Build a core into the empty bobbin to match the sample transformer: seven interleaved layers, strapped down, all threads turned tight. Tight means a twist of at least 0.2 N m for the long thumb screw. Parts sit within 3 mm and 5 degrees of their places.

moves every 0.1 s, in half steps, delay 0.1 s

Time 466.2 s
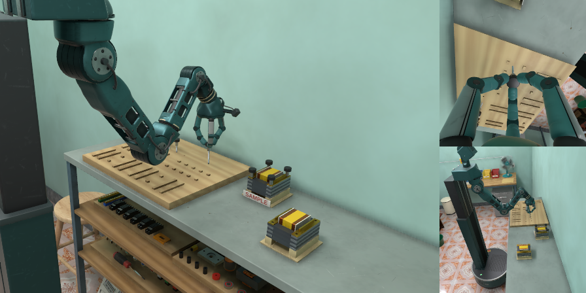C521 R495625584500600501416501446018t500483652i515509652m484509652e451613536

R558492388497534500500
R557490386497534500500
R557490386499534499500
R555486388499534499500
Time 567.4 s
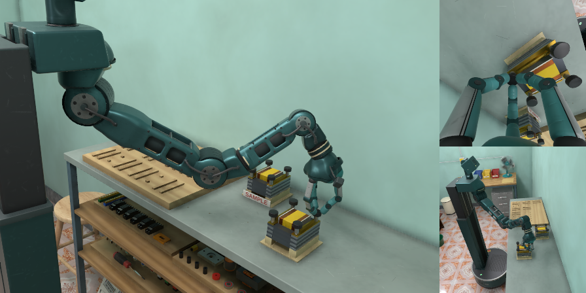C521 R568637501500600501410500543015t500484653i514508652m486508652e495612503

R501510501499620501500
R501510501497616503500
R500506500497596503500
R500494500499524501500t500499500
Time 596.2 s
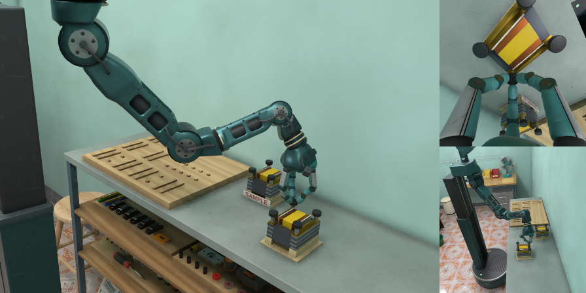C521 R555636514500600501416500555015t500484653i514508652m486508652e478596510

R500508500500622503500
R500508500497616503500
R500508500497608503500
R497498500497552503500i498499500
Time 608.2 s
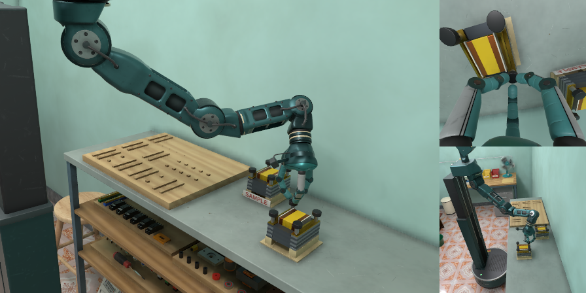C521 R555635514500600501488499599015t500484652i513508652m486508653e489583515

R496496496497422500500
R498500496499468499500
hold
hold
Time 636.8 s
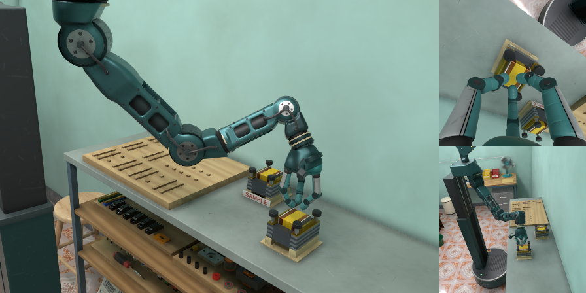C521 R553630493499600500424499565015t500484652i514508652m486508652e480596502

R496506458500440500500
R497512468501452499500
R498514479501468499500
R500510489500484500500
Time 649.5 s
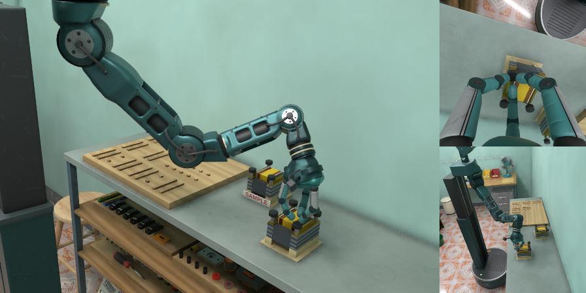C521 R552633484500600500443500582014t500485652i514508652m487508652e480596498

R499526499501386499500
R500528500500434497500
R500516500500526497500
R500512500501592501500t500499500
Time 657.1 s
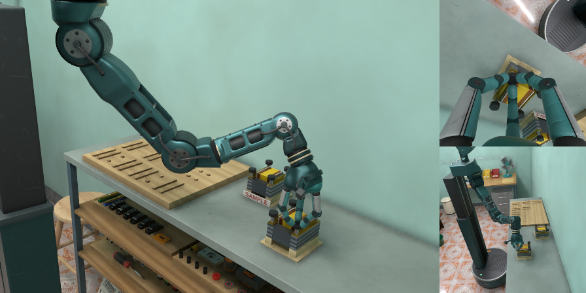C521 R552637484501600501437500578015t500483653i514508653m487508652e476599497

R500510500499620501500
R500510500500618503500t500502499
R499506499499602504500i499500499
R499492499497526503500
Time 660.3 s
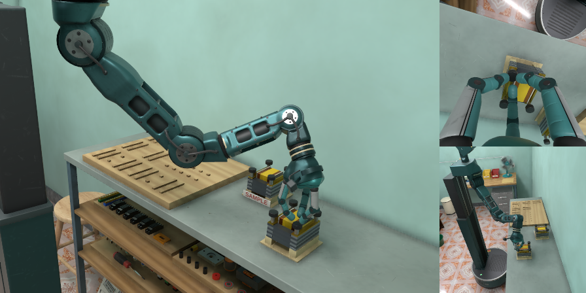C521 R552633484500600500443500582015t500484653i514508652m486508653e480596498

R499526499500386500500
R499528499501436499500
R501516499501526499500
R500512500501592501500
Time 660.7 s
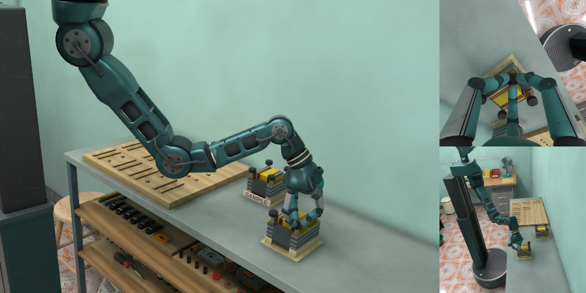C521 R552637484500600500408500540015t500484652i514508652m486508653e473601494

R500510500501614501500
R500510500499618501500
R500510500499620501500
R500510500499620501500m500500499
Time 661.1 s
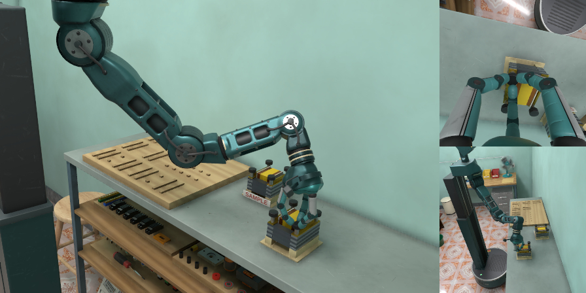C521 R552637484501600501465500594015t500484652i514508652m486508653e480596498

R500510500500618503500
R499500499499568504500t500500501
R499482499497478503500i499499500
R500476500499412501500
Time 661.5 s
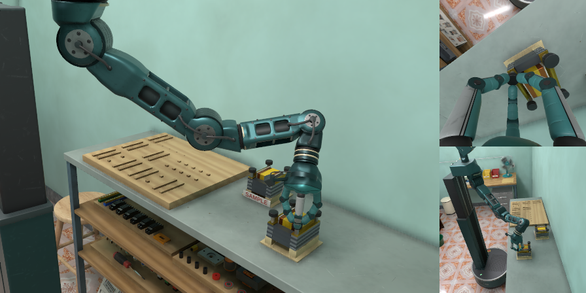C521 R552636484500600501522499597016t500484653i514508652m486508652e490584499

R496484499500388500500m501500500
R494494497500384500500
R496498499499384499500t500500499
R500510500499386499500
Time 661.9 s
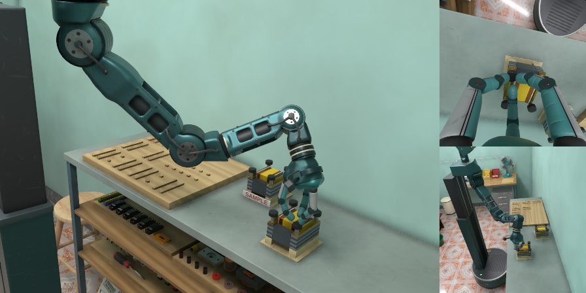C521 R552633484500600501445499583015t500484653i513508652m486508652e481595498

R501528499500386500500
R501530499500436500500
R499516499500526500500
R497512500501590501500m500500501
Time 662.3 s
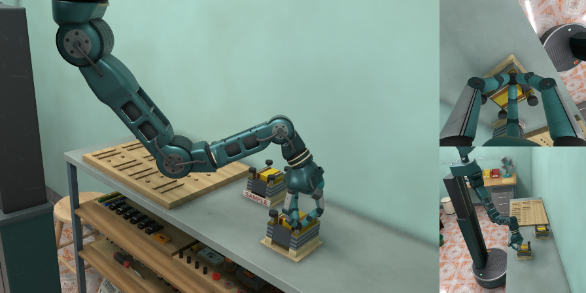C521 R552637484500600500408500540014t500484652i513508652m486508652e474601494

R500512500501614501500t500500501i501500501
R500510500499618501500
R500510500499620501500
R500510500500620503500
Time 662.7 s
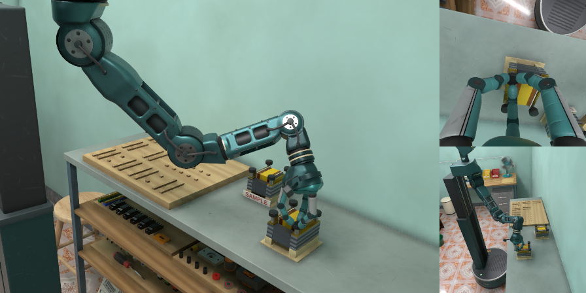C521 R552637484501600501464500593015t500484653i514508653m486508652e480596498

R500510500500620503500
R499500499499568504500
R499484499497478503500
R497478500499412501500
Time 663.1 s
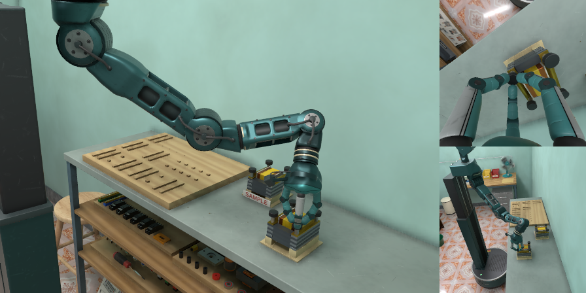C521 R552636484501600501522499598016t500484653i515508653m486508653e490584499

R494484500499388501500
R496492499499386501500
R497498497499386499500
R499510499499384499500
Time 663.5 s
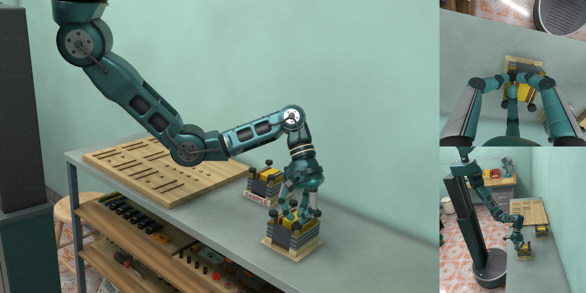C521 R552633484500600501445499584015t500484653i514508653m486508653e481595498

R500528497500384500500
R501530499500436500500
R499516499501526499500
R497512500501592501500t500500499i499500499
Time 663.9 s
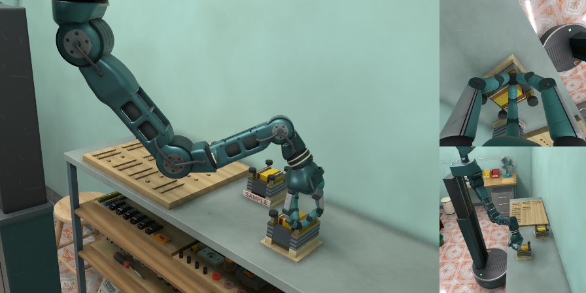C521 R552637484500600500408500539016t500484653i514508653m486508653e473601494

R500512500500616503500t500501499
R500510500500618503500
R500510500499618501500
R500510500497620503500
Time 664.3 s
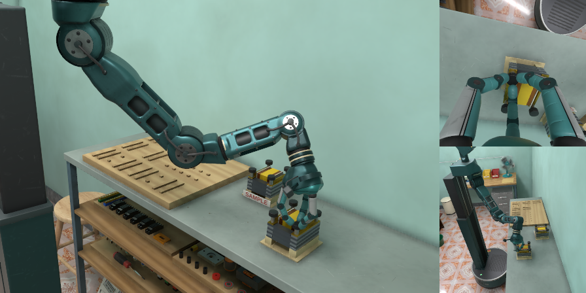C521 R552637484501600501465499594016t500483652i515508652m486508652e480596498

R500510500499620504500t500502500
R499500499499568504500
R499482499497478503500i498499499
R497476500499412501500t500502499i498499500
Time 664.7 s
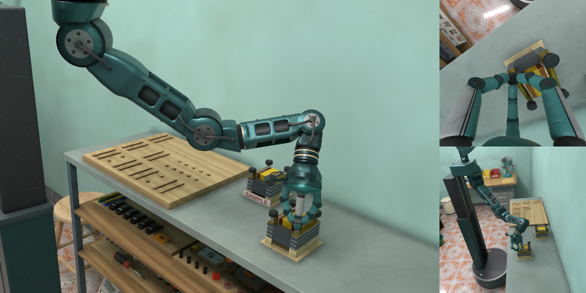C521 R552637484501600501522499598016t500484653i515508652m486508653e490584499

R494482500499390501500
R494494497497412500500t500499500i500500501
R497498497499456499500
R501502499500488500500
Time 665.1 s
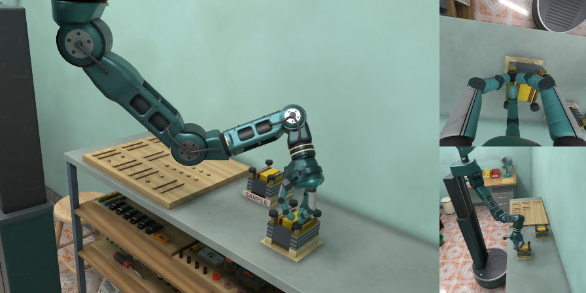C521 R551634484500600500457500590014t500485652i513508653m486508653e481594499

R503502500
hold
hold
R499500501500452500500
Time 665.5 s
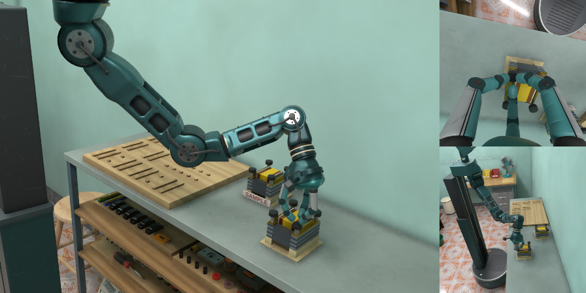C521 R552634484500600500455500589015t500484652i513508653m486508653e481595498

R499502501500406500500
R499518499500386500500
R500530497500400500500
R500524497501478499500
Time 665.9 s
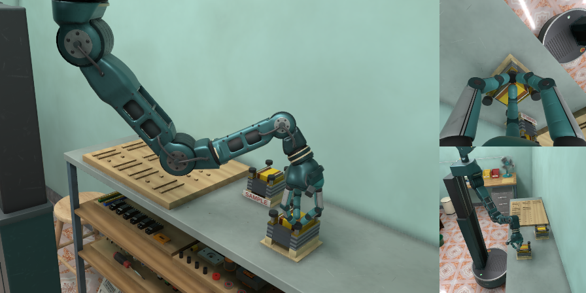C521 R552636484499600500411499545015t500484652i513508653m486508653e475600495

R500512500501564499500
R499512501501608501500i500500499
R501512501500618503500
R500510500499620501500
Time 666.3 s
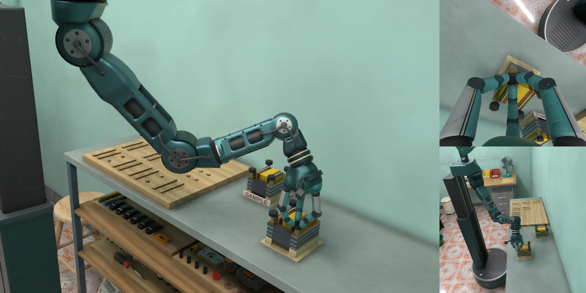C521 R552637484500600501437499578015t500484652i514508653m486508652e476599497

R500510500499620501500
R500510500499618501500
R499506499497602503500
R499492499497524503500t500500501
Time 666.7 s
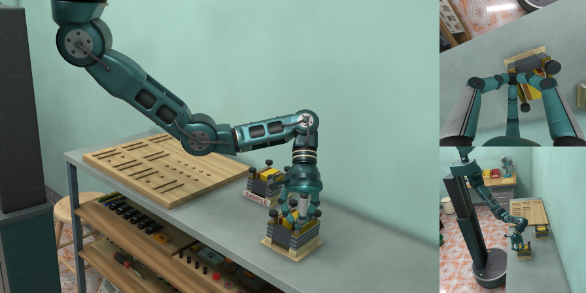C521 R552637484501600501516499599016t500484652i515508652m486508653e487588499

R499478499500440503500
R497478500500396500500m501500499
R496488499500386500500
R496498499497384500500
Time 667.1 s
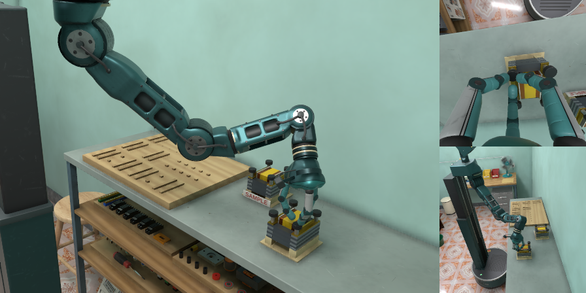C521 R552634484500600501474499596015t500484653i514508652m486508652e485591499

R499502499499386499500t500500499
R500518497500386500500
R500532497500400500500
R499526499500478500500
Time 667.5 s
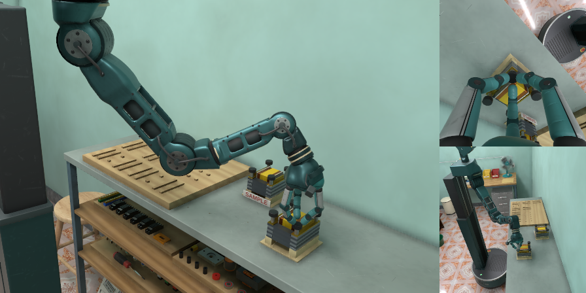C521 R552636484499600500411500545015t500484652i514508652m487508652e475600495

R497512500500564500500m499500501
R497512500501608501500
R500512500501618501500
R501510499500620503500m498501502
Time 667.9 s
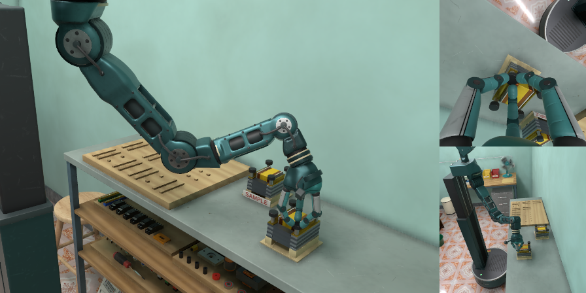C521 R552637484501600501437500578015t500483652i514508652m487507651e476599497

R500510497497620503500t500501501i500500501
R499510499497620503500
R499508499497604503500m498501503
R499494499499524504500t500501500i499499500m497501502
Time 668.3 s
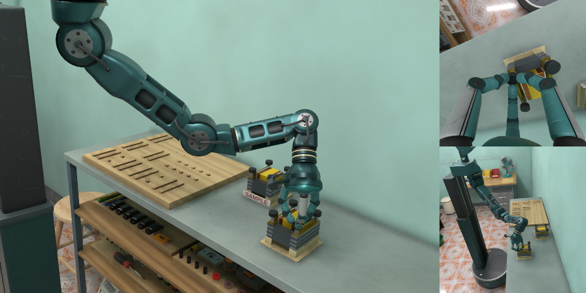C521 R552637484502600501516499599015t500484653i514508653m487508652e487588499

R499478499499438504500
R497478500499396501500m500500499
R494488500499388499500m501499499
R494498497499386499500
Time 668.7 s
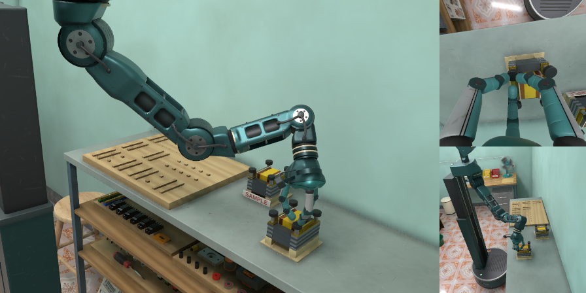C521 R552634484500600501474499596015t500484653i513508653m485509653e485591499

R497504497499384501500
R500520497499384501500
R501532499500400500500
R499524499501480499500
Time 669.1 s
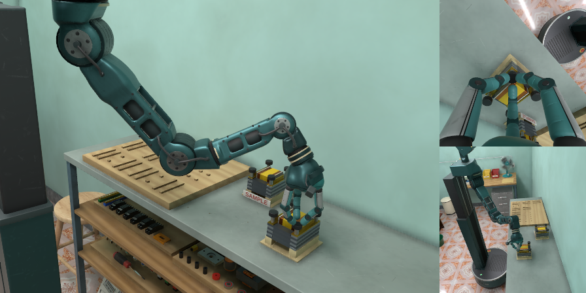C521 R552636484499600500410499545015t500485653i513508653m486508653e475600495

R497512500501566499500t500499500
R499512501501608501500
R499512501500618503500
R500510500500618503500i500500499
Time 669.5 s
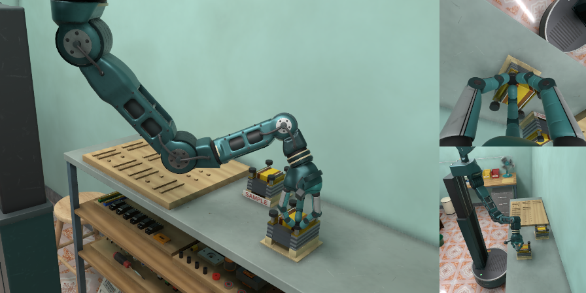C521 R552637484501600501437500578015t500484652i514508653m486508653e476599497

R500510500500620503500
R500510500499620504500
R500506500497604503500
R499492499497524503500i499500500
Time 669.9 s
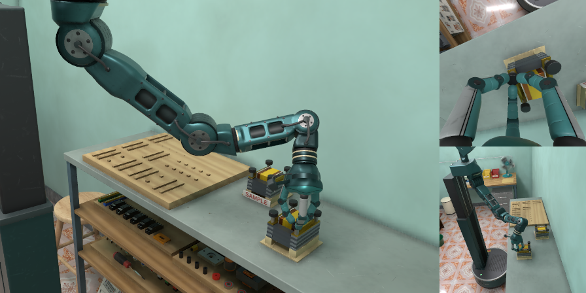C521 R552637484501600501516499599016t500484652i515508652m486508653e488587499

R497478500497438503500m501499500
R497478500499396501500
R494488500499394501500
R494496497497432500500
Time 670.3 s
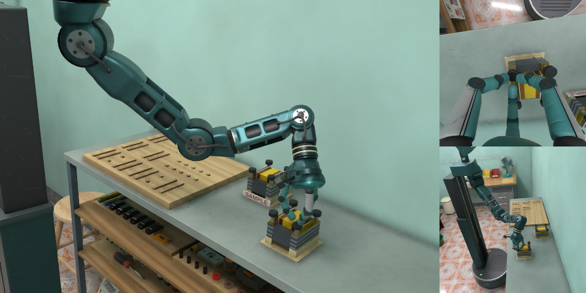C521 R552634484500600501474499597015t500484653i514508652m487508653e485591499

R500500497499474499500
Rm499500500
hold
hold
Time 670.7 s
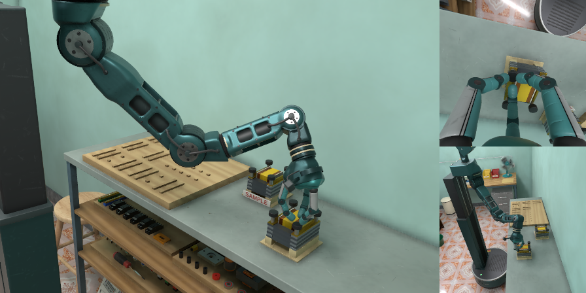C521 R552634484500600500455500589015t500484653i514508652m487508653e481595498

hold
R496500502500454500500
R499504501501406501500
R499518499500386500500
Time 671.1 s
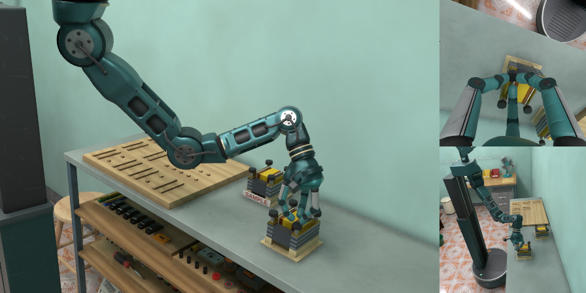C521 R552634484500600500436500577015t500484653i514508652m486508653e479596498

R500528497500400497500
R500524497501480499500
R500512500500564500500
R499510501500608503500
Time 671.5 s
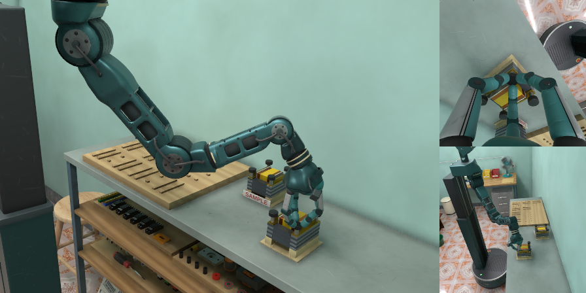C521 R552637484500600500412500547015t500484652i514508652m486508652e473601494

R500510500500618503500i500500501
R500510500500620500500
R500510500499618501500
R499510501500618503500
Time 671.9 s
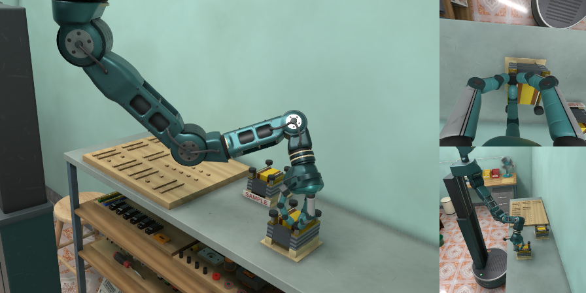C521 R552637484501600501475499597016t500484652i514508653m486508652e481594498

R499506499499604501500
R499490499497526503500t500502500i498499499m501499500
R500476500499440501500
R497478500500396500500t500502499
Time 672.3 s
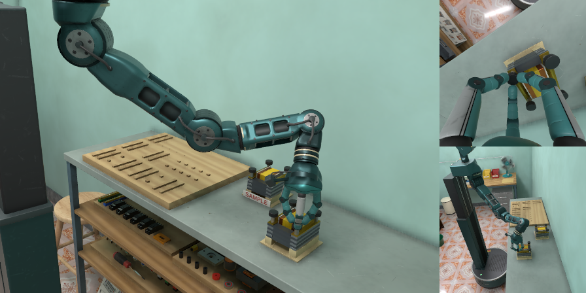C521 R552636484500600501515499599016t500484653i515508653m486508653e490585499

R496488499499386501500
R496496499497384500500t500499500
R499504499500384500500t500499500
R500520497500384500500
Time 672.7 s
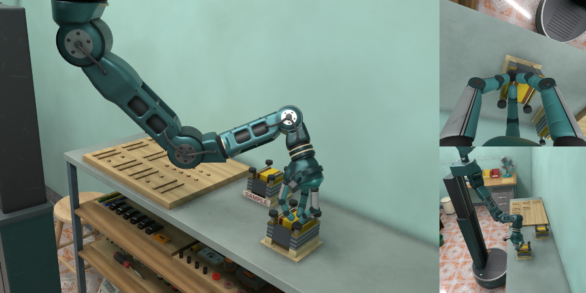C521 R552634484500600500436500577014t500484652i514508652m486508653e480596498

R500530497500400500500
R499524499501480499500
R497512500501566499500
R500512500501608501500
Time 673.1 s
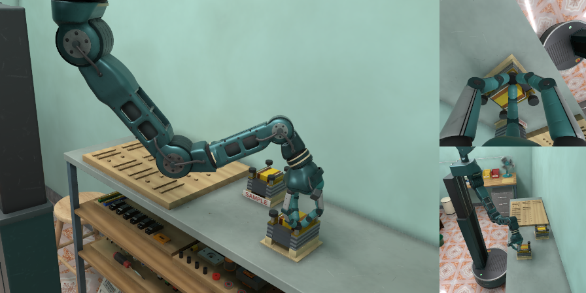C521 R552637484500600500412500547014t500484652i514508652m487508652e474601494

R503512500500616503500m499501501
R501510499499620504500
R499510499499620501500i499500500
R497508500499618501500t500501501
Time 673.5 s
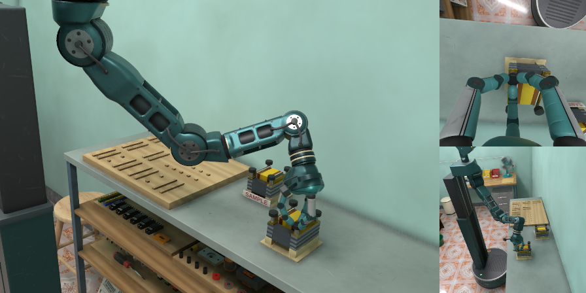C521 R552637484500600501475499597018t500483652i515509653m485509653e482594498

R499506501497612503500m502499499
R499502499497572503500i497498499
R499498499499526501500t500504498i496498498m504498498
Rt500504498
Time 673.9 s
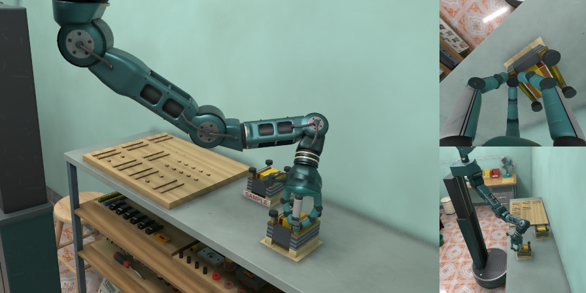C521 R552639484500600500537500593021t500482654i516509654m483510654e492582499

Rt500505498i495497498m505497498
R500496500499494501500t500502498i497498498m503498498
R500486500500464500500t500496498i502501498m499501498
R500478500500428500500t500495498m498501497
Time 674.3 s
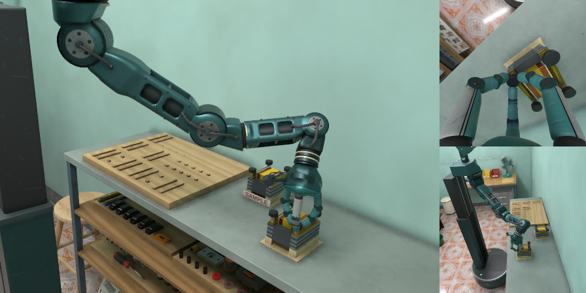C521 R552638484500600500533500594021t500482653i516509653m483510653e492581499

R497482500500410500500i503502498m497502498
R497492500500408500500t500497500i503502500m497502500
R499500499500410500500t500499501i502501501m498501501
R500502500500408500500
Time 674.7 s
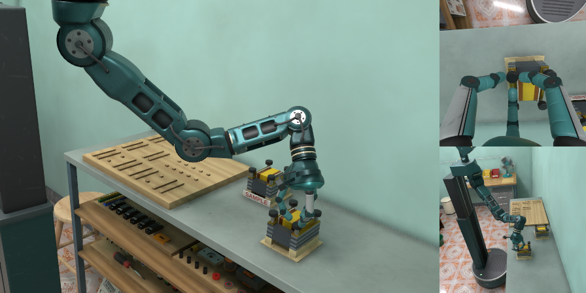C521 R552635484500600500470500595028t500477652i519511651m481511651e484592499

R500502500500408500500
R499500499499408499500
R499500499500408500500
R499502499501414499500
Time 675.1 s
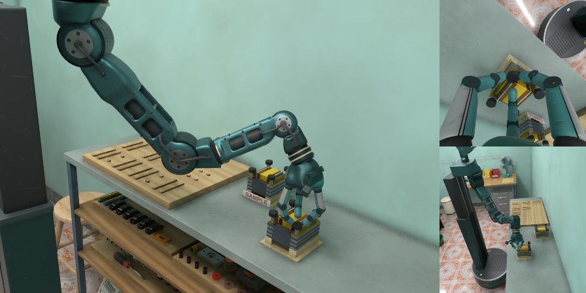C521 R552635484500600500416500555029t500477652i520511652m480511652e476599496

R500508497501446499500
R499516499
R499516501
R499512501
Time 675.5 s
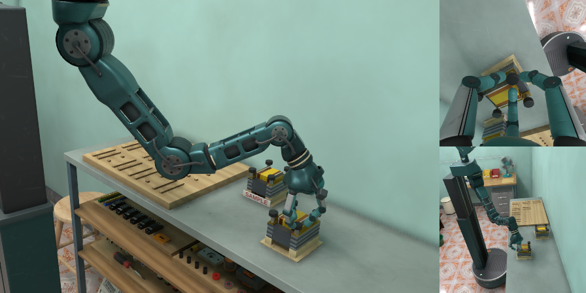C521 R552637484500600500403500525029t500477652i520511652m480511652e473602493

R500506500
hold
R500502500
hold
Rt500503500i498499500m501499500
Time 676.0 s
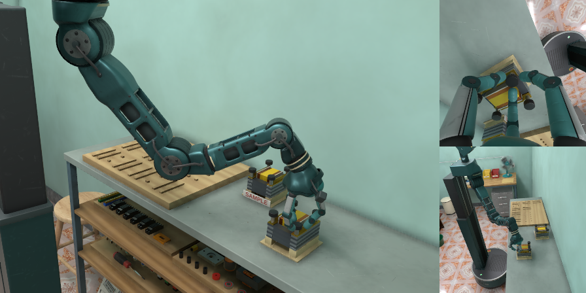C521 R552638484500600500403500526029t500477652i520511652m480511652e472602493

Rt500505500i496498500m503498500
Rt500505500
Rt500505500i496498500m503498500
Rt500500499i496498500m503498500
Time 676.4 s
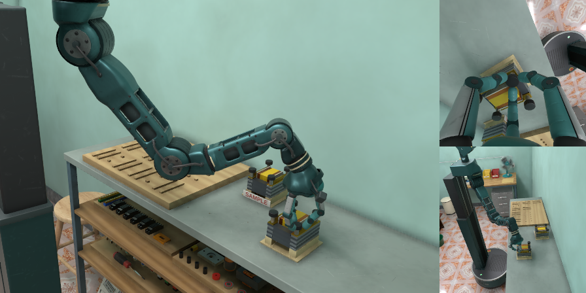C521 R552639484500600500403500526023t500480653i517510652m482510652e472602493

Rt500499499i500500501m503498500
Rt500512495i488493493m512493494
Rt500523489i476486483m523487485
Rt500524488i474485481m525486483
Rt500521489i477486484m522487485
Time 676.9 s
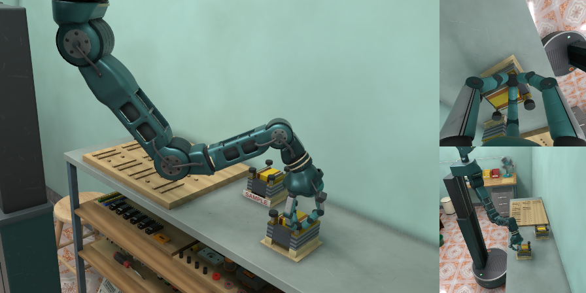C521 R552639484500600500403500526018t500482652i515509652m485509652e472602493

hold
Ri476486484m523487485
R500498500500504500500t500521489i476486483m523486484
R500498500500524500500
R499498501500548500500t500522488i475485482m525485483
